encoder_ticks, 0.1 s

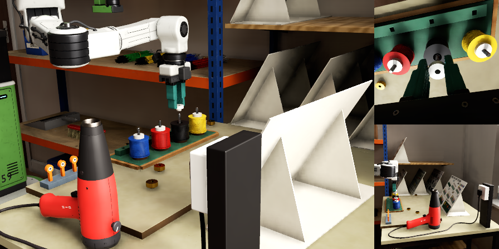R joints 33 85 -90 132 86 -93 99, 713 172 145, 0 0 -100, 1 100 0, 27. Torso joints 364. Base. Camera 1597 -908 484, -59 76 -28, 79 61 -3
2422,3017,1022,3545,3029,992,3177,27,364,0,0,2048

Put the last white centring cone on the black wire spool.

2422,3012,1016,3544,3022,993,3177,0,364,0,0,2048
